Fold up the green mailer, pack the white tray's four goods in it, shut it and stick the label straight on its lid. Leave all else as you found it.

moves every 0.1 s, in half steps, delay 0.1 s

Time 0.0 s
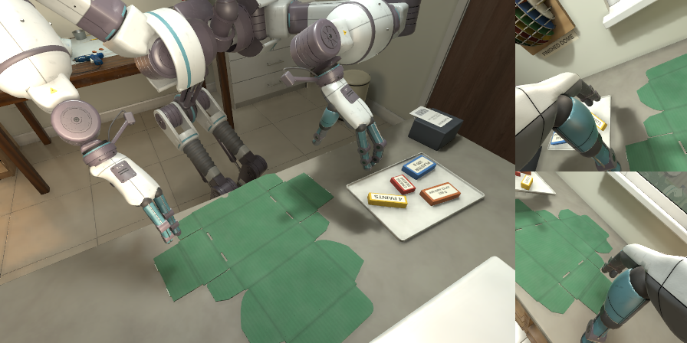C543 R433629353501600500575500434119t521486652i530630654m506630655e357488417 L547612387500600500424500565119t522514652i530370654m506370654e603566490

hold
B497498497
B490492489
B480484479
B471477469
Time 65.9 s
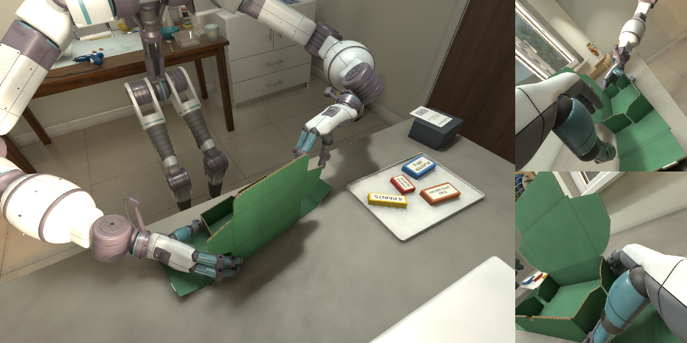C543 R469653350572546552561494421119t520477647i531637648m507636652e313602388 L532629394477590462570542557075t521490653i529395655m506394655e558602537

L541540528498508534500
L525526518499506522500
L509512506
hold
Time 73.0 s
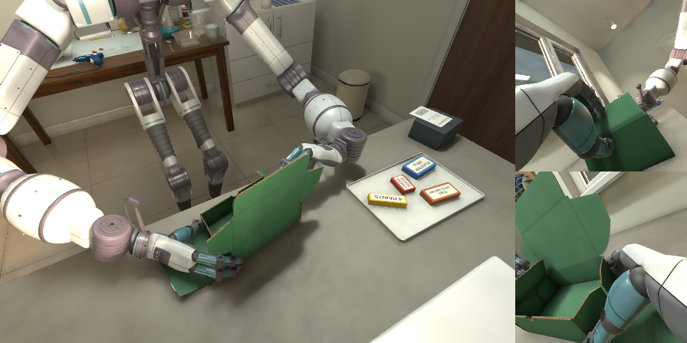C543 R469653350572546552561494421119t520476646i531637648m506636652e313602388 L513635382435550443538587533051t521480653i529408655m506409654e531632524

L492512492519500478500t500501500i500505500m500505500
L492512492523500472500i500505500m500505500
L492512492525500471500i500505500m500505500
L493512494525500471500i500505500m500505500
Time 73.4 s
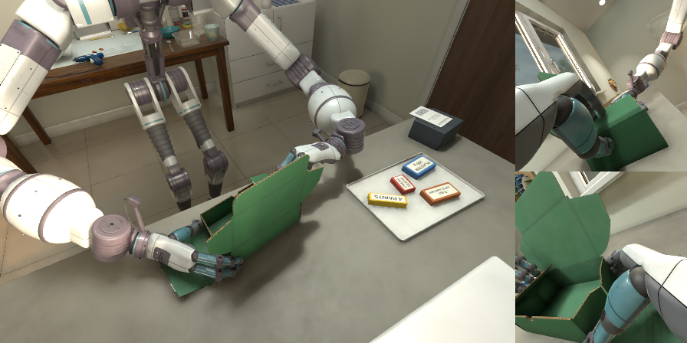C543 R469653350572545552561494421119t520476646i531637648m506636652e313602388 L512638380445568452551573545046t521480653i530414655m506414655e539625525

L493512494525500471500i500505500m500500499
L495514495525500471500i500505500e546440480
L493516494525500469500t500497501i500501500m500502500
L495520495527500469500t501492500i500503499m500504500
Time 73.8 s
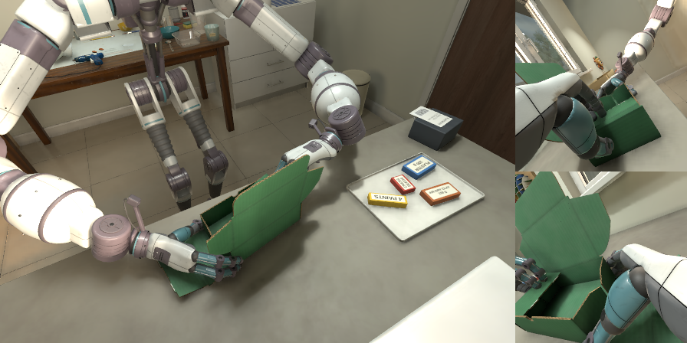C543 R469653350572545552561494421119t520476646i531637648m506636652e313602388 L511641380461585465564552556044t521480653i530418655m506414654e548614522

L493520494527500469500
L495522495525500469500
L497522495525500471500
L498522498525500471500
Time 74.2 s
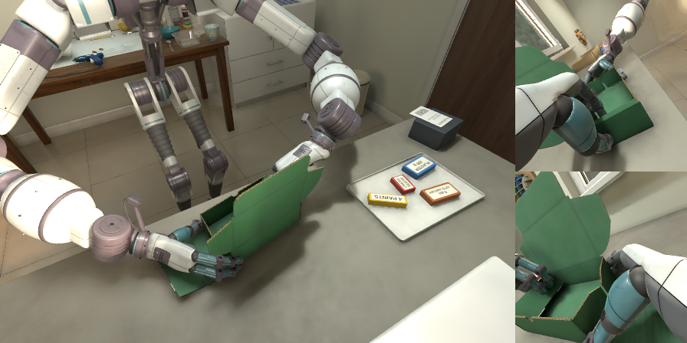C543 R469653350572545552561494421119t520476646i531637648m506636652e313602388 L511646380480596482572527564034t522473653i530419654m506418654e554603514

L500520498525500471500
Rt495521505i501482505m499481503 L500518500520500476500t500497500i500505500m500504500
L502518500514500485500e504480472
L502516500t500496499i500505499
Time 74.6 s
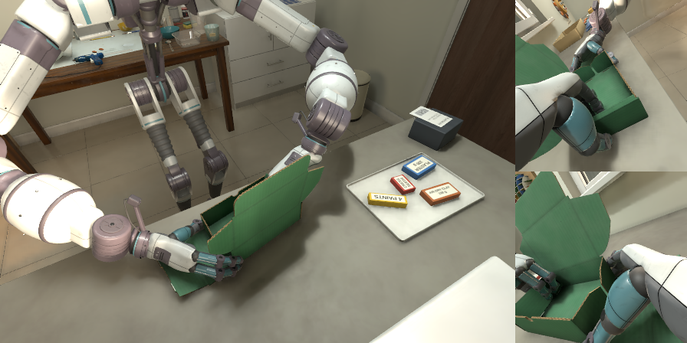C543 R469653350572545552561494421119t520476646i531637648m506635652e313602388 L511650380498600498575503566031t522471653i530421654m506419654e555597506

L502512500t500494499i500506499m500504499
L502506500500500498500t500494499i500506499m500504499
Lt500494499i500506499m500504499
Lt500494499i500506498m500504499
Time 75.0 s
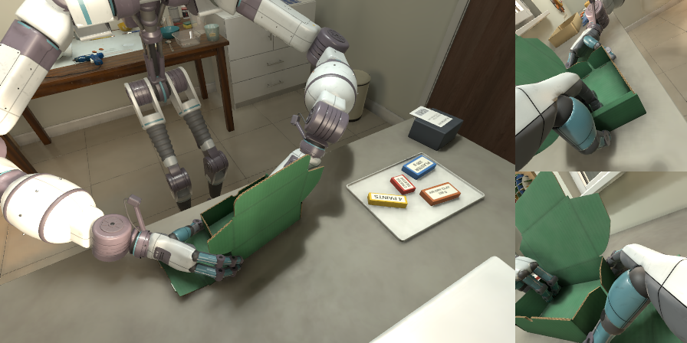C543 R469653350572546552561494421119t520476646i531637648m506635652e313602388 L512652380500600500575500566020t522465652i530426654m506424654e556596504

Lt500494499i499507499m500504500
Lt500494499i499507499m500504500
Lt500493499i500507499m500504500
Lt500491498i500507498m500504499
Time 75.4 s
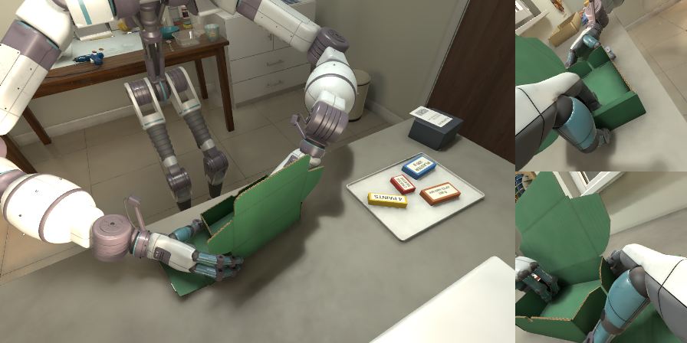C543 R469653350572546552561494421119t520476646i531637648m506635652e313602388 L512652381500600500575500566013t522462652i529430654m506428654e556596504

Lt501489498i500508498m500504499
Lt501488497i499509497m500505499
Lt501487497i500509497
R500500500t500512504i501490503m499489502 Lt501486496i500510496m500506498
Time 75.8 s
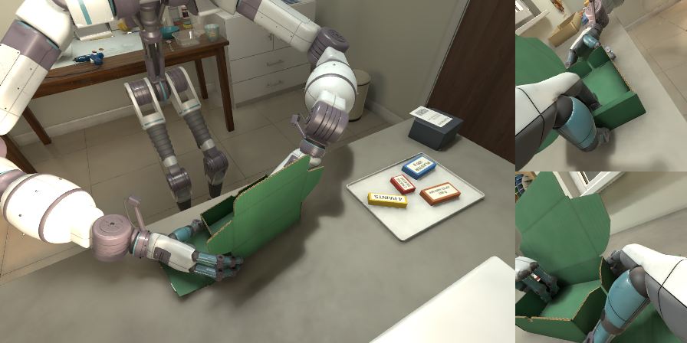C543 R469653350572546552561494421119t520476646i531637648m506635652e313602388 L512652381500600500575500566009t522460652i529432654m506430654e556596504

R500496500t500501500i500499500m500499500 Lt501484496i500511496
R502494500t500500499i500501500m500501500 L498500500t501484495i499512496m501506498
R502492500t500500499i500501499m500501499 Lt501483495m501506498
R502492500t500499499 Lt502482494i499513495m501507497
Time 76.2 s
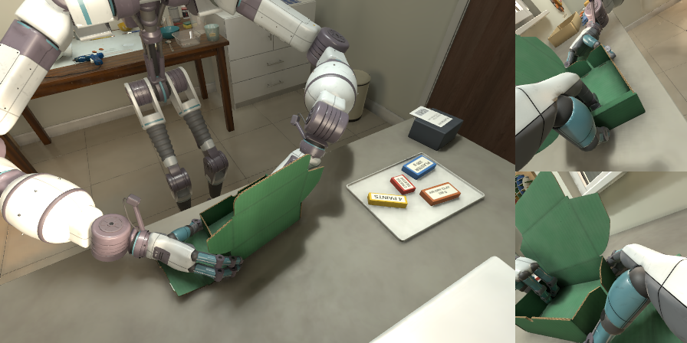C543 R469652350572546552561493421119t520474645i531639647m506637652e313601388 L512652380500600500575500566006t522459652i530434654m506432654e556596504

R502492500i500500499m500500499 Lt502480494i500513495
R495492495t502495497i500504497m500504497 Lt502479493i500514494m500507497
R479492485t506492495i500512492m500509493
R465488476t500490493i499515489m500513489 Lt502478493i498515494m500508497
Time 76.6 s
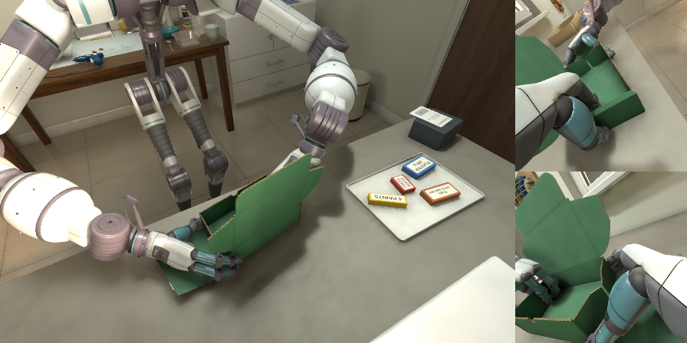C543 R468650350572546552561493421119t521471643i531641645m506639650e313601387 L512652380500600500575500566005t522458652i531434654m506432654e556596504

R456486476500498502500t498494496i499510493m500510492
R448480486500492508500i499503498
R435468498501486515500
R430452511500486516500t500501501i500498502
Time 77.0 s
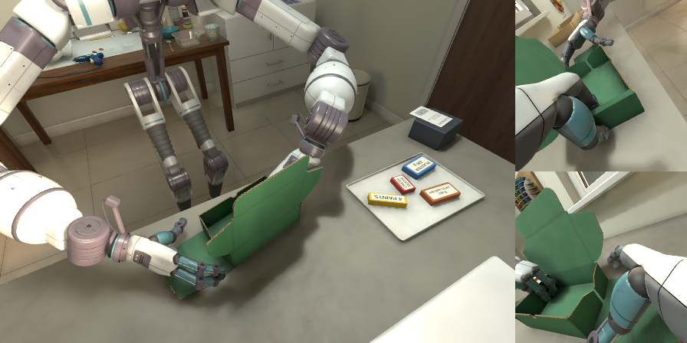C543 R458647346569548555564495423119t521464639i530653637m506651640e308597388 L512652380500600500575500566004t522457652i528434654m505432655e556596504

R439436523499492514500i500498503e444406494 Li501516493
R458418533496500507500i500498502e443404499
R475404539494508501500
R487418538497512497500
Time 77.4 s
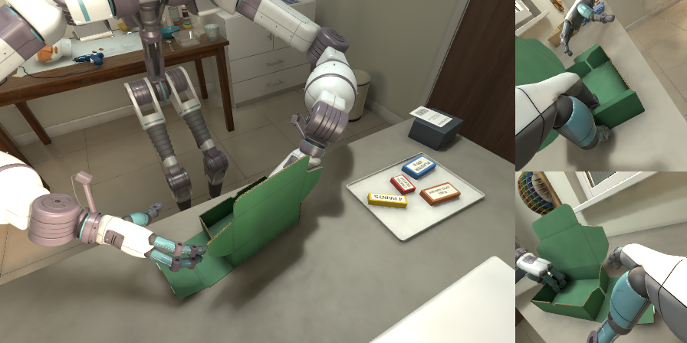C543 R447633351563554556567499426119t521465639i530651639m506651640e297579387 L512652380500600500575500566004t522457652i530434654m505433654e556596504

R497452522
hold
hold
hold
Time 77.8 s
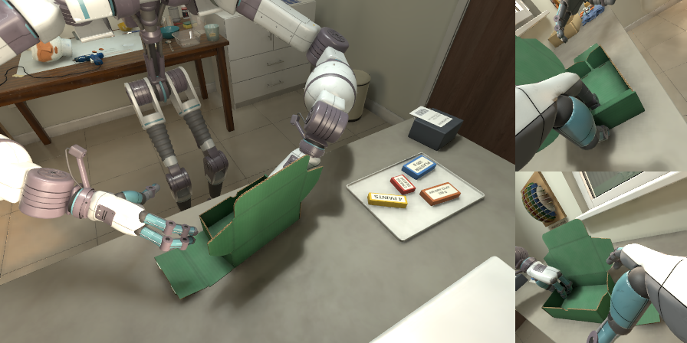C543 R446625355566554552563497423119t521465640i530650639m506651640e291569388 L512652381500600500575500566004t522457652i531434654m505433654e556596504

R500500500
hold
Rt500502501i500498502m499499501
Rt501507506i500492508m499495505
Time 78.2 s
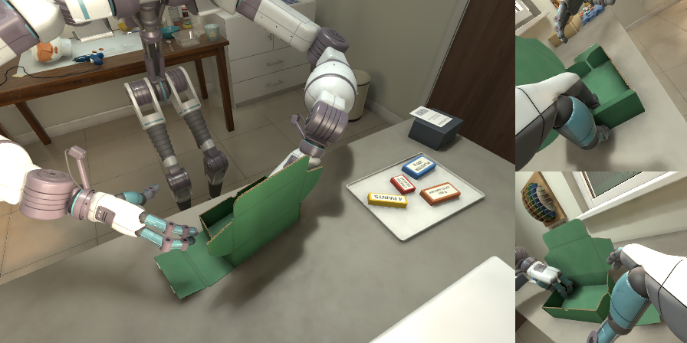C543 R446625355566554552563497423119t521465640i530650639m506651640e291569388 L512652380500600500575500566004t522457652i531434654m505433654e556596504

Rt501514509i500486511m500488509
Rt500518510i500487509m500487510
Rt501515507i500485507m500487508
Ri500491504m500489506
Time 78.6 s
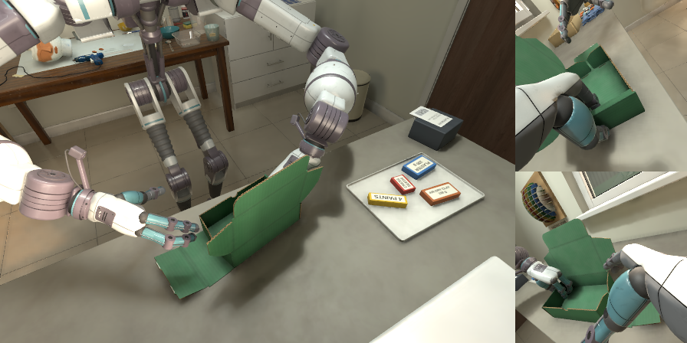C543 R446625355566554552563497423119t521480649i530637650m506639650e291569388 L512652380500600500575500566004t522457652i531434654m505433654e556596504

Rt500504501 Lm501509495
hold
Rt499500500
R503500503t500507501i500494501m500498500
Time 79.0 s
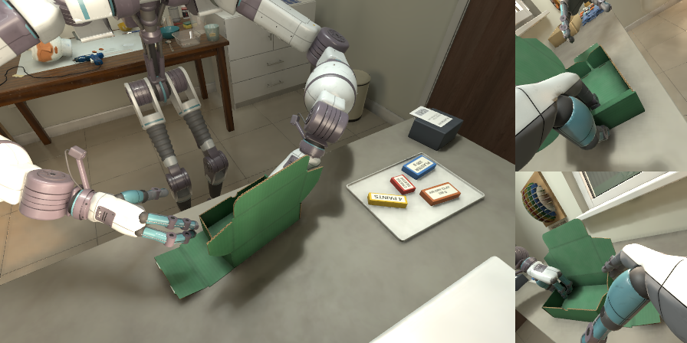C543 R446625355566554552563497423119t522487652i530630653m506630654e291569388 L512652380500600500575500566004t522457652i531434654m506433654e556596504

R519496517508504502500t500510502i500491501m500495500
R538492533516510504500t500513501i500489501m500492500
R548490542520512504500t500512500i500490500m500490500
R550490544519510506500t500511500i500490500m500489500
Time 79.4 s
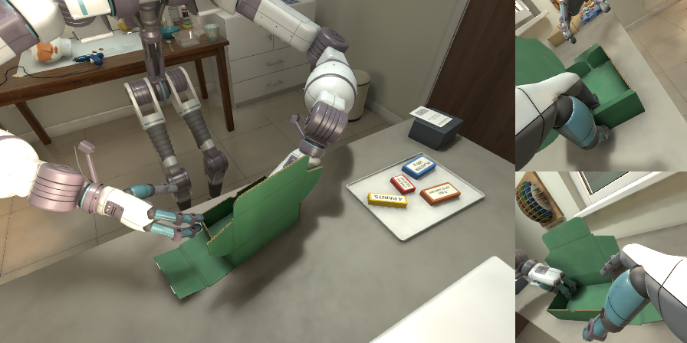C543 R451624360567551553560504420103t522498653i530619655m506624654e292568386 L512652380500600500575500566004t522457652i531434654m506433654e556596504

R548492544519510506500t500511500i500489500m500489500
R548490544521510505500t500507500i500489500m500489500e525528489
R554490551523512505500t500506500i500495500m500489500e527556498
R562490559527516506500i500496500m500495500
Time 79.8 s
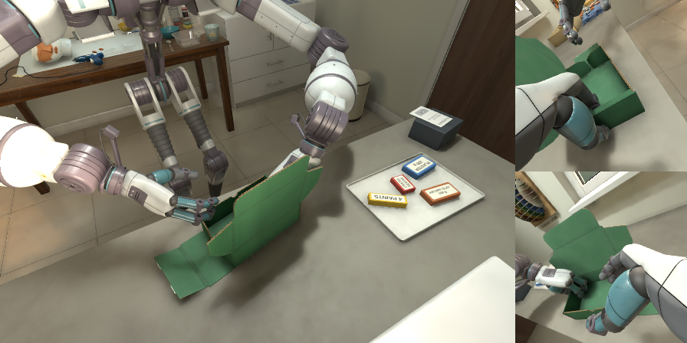C543 R461622369569546556554518418078t522510653i530606655m506610654e298568382 L512652380500600500575500566004t522457652i531434654m506433654e556596504

R571486565529518507500m500495500
R575486566531518509500t500503500i500496500m500499500
R575486566531518509500t499500500i500499500
R573486568531518507500m500499500e572568490
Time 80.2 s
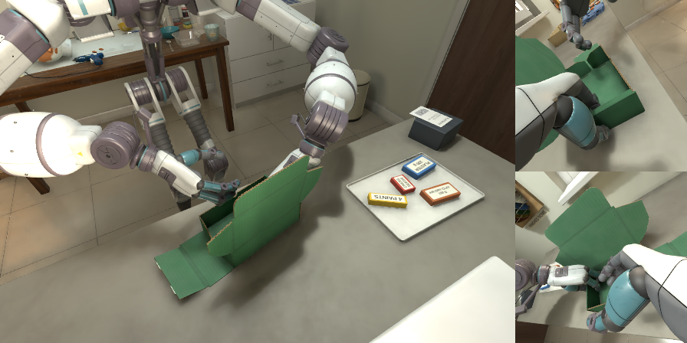C543 R476619382573539556542539418070t522513653i529602655m506605654e307582381 L512652380500600500575500566004t522457652i531434654m506433654e556596504

R572490570529516507500t500499500e580568491
R575498568527514506500e587570495
R574516564520510504500m500499500e585572503
R567534556510506502500e577568511
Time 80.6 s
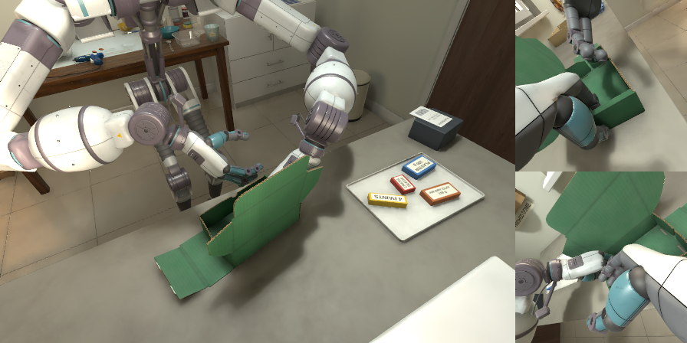C543 R491617396578531555531557424071t521512653i529603655m506604654e323597379 L512652380500600500575500566004t522457652i531434654m506433654e556596504

R545532539
R519514517
hold
hold
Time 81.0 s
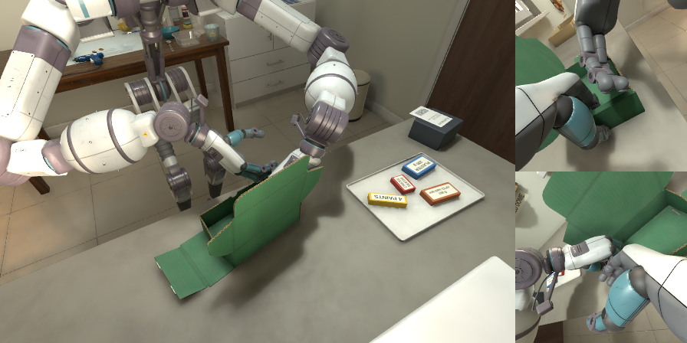C543 R499622402578530554530558424071t521512653i529603655m506604654e334607381 L512652380500600500575500566004t522457652i531434654m506433654e556596504

R499514496
R498526491 Lt502477492i498517493
R497530493
R499522496
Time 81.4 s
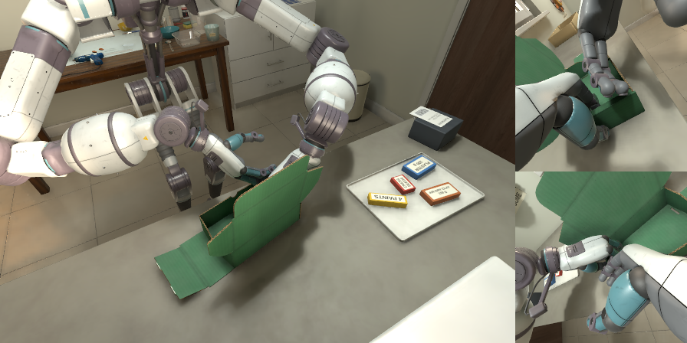C543 R498625401578530554530558424071t521512653i529603655m506604654e334607382 L512652380500600500575500566004t522457652i529434654m506433654e556596504

R500518500
R500516500
R500516502
R502518502
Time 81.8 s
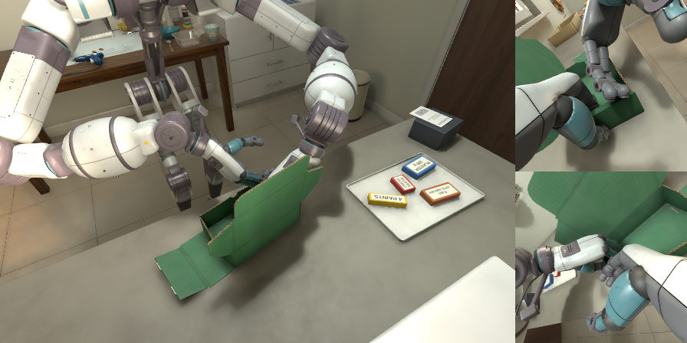C543 R498628401579530554530558424069t521512653i529603655m508600654e333608383 L512652381500600500575500566004t521457652i528434654m506433654e556596504

R502518502m497505501
R502520502m497507501
Rm497509502
Rm496511502
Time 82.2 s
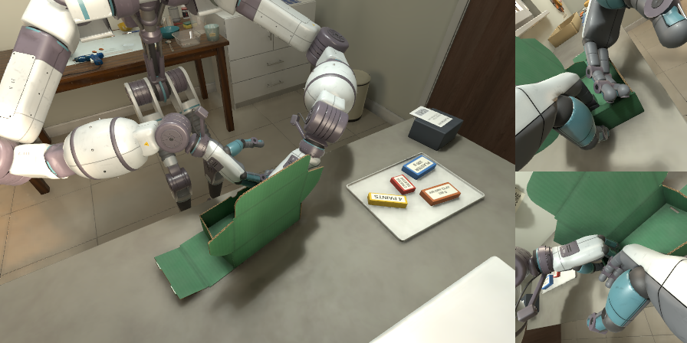C543 R498629401579530553530556423067t521512653i529603655m509596653e333609384 L512652381500600500575500566004t521458652i528434654m506433654e556596504

Rm496513502
Rm495514502
Rm495515502 Lt503480493i501516493
R501518504m494516502 Lt502484495i501513495m501507497
R502520502m494517502 Lt502486495i501511495m501506497
R502522502m493518502 Lt502488496i501510496m500505497
R502524502m493519502 L500502498t502490497i501509497m500505498
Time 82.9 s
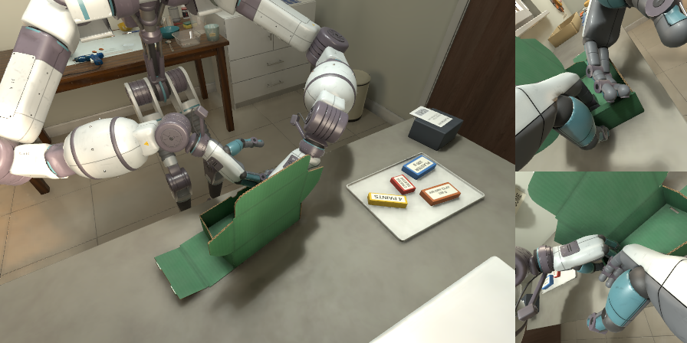C543 R498628401579531553530556423068t521512653i529603655m508598654e333609384 L512652381500600500575500566004t521458652i529434654m506433654e556596504

R502526502m492520502 Lt501491498i500508497m500504498
R500528502m491521502 Lt501491498i500507497
Rm491522502 Lt501492498
Rm490523501
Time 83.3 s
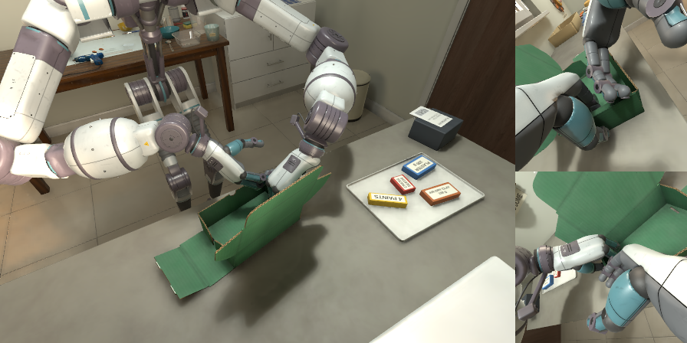C543 R498629401579530553531555423068t521512653i529603655m508598654e333610384 L511652381500600500575500566005t521459652i530434654m506433654e556596504

Rm489523501 L502502498i499506498
Rm489524501 Lt502492498
R502528502m489525501 Lm500503498
Lt501496499i500504499m500502499
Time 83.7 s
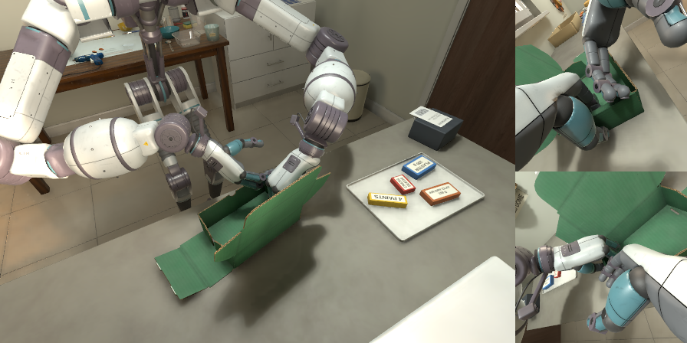C543 R498628401579531553531555422068t521512653i529603655m506599654e332610384 L511652381500600500575500566005t521459652i530434655m506433654e556596504

Rm489526500 Lt500499500i501500500m500501500
R502530502m489526500 Lt500501500m500499500
Rm489527500 Li500499500
L502504498t500501500m500499500
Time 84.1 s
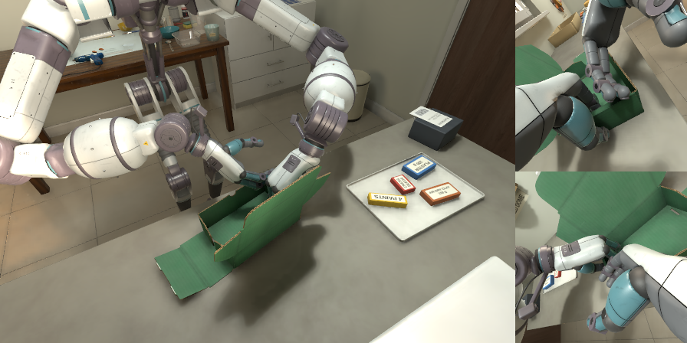C543 R498628401579531553531554422069t521512653i529603655m506600654e332610384 L511652381500600500575500566007t521460653i530433655m506432655e556596504

Rm489527499 Lt500501500i500499500m500499500
Rm489528499 Lt500504500i500496499m500496500
Li500495499
Rm489528499 Lm500496500
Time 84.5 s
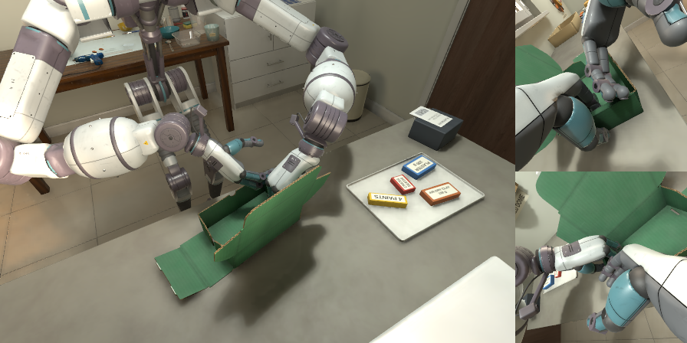C543 R498628401579531553531554422069t521512653i529603655m506601654e332610384 L511652381500600500575500566011t521462653i530431655m506430654e556596504

Rm489528499 Lt501500500i500494500m500495500
Lt501499500
Rm490528499 Lt501498500m500497500
R502532498 Lt500498500
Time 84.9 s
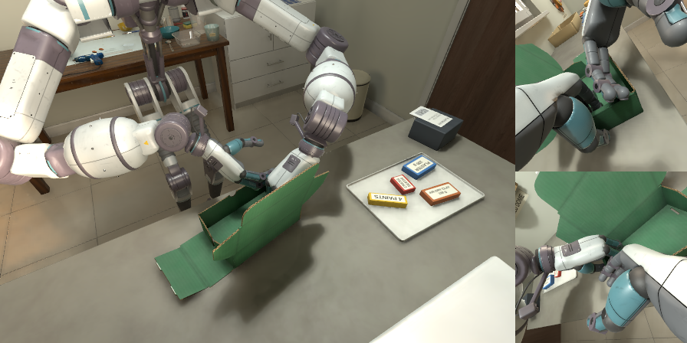C543 R498628401579531553531555422070t521512653i529603655m505602654e332610384 L511652381500600500575500566019t521464653i530425654m506424654e556596504

hold
hold
R502534498
Rm491529499e501496496
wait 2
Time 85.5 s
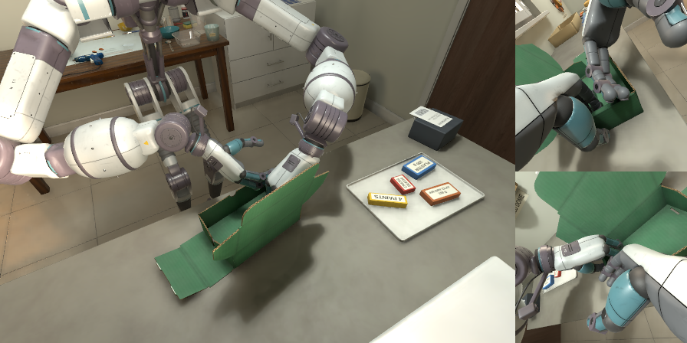C543 R498628401579531553531555422070t521512653i529603655m505602654e333609384 L511652381500600500575500566018t521462653i530424654m506423654e556596504

hold
hold
L503506495
Rm491530499 L506508493
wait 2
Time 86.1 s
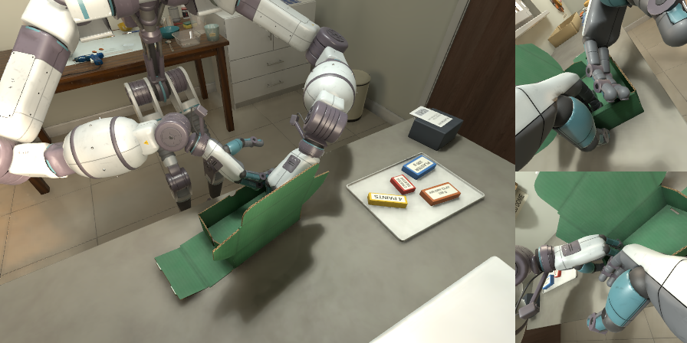C543 R498628401579531553531555422070t521512653i529603655m506602654e333609383 L511652381500600500575500566018t521462653i530424654m506423654e555596504

hold
R502508498t500498500i500502500m491533499 Lt500504500i500495500m500495500
R502480498 Lt500508500i500491500m500491500
R500460492505498505500m492530498 Lt500511500i500488500m500489500
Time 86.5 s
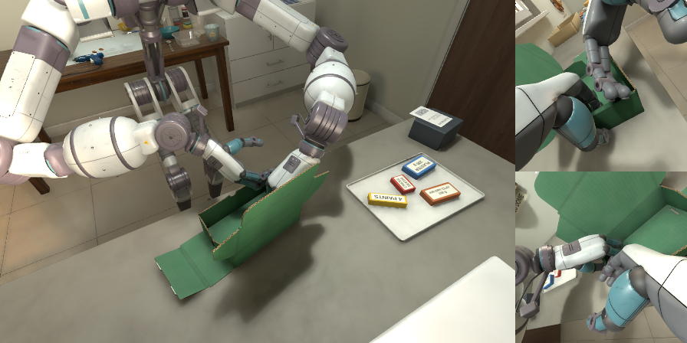C543 R498628402579531553531555422072t521512653i529603655m505605655e333609383 L512652380500600500575500566020t521462653i530423654m506422654e555596504

R495454487499494504500m494519497 Lt500511500i500488500m500489500
R481462475487488503500m496505498 L498498498t500511500i500489500m500489500
R471476467476480505500m506482502 L498494500t500511500i500489500m500489500
R464490461470478506500m509474502e469434473 L498494502t500512500i500489500m500488500
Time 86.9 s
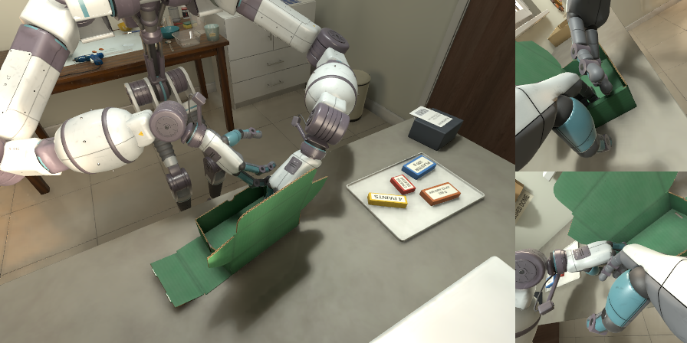C543 R496620399576534555532554422088t521510653i529605655m496634653e332603379 L512653380500600500575500566047t521475653i530408654m506408654e556596503

R466496460470476506500m508477501 L500496502t500510500i500491500m500491500
R466500460470476506500m504487499 L500496500
R466498460470476506500m501495499 L500494500
R466498461468478507500 L500496502
